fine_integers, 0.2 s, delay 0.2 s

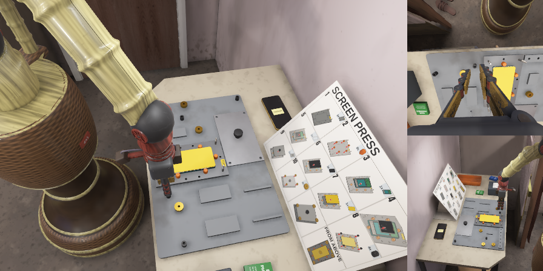R 555 -144 85, 0 1 -100, -42 91 0, 24. Base. Camera 716 -440 779, -12 56 -82, 97 24 2
55461,-14378,8518,-6714,30627,97,2415,0,0,0

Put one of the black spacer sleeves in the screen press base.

55429,-14550,8089,-6726,30655,3,2416,8,-1,-2
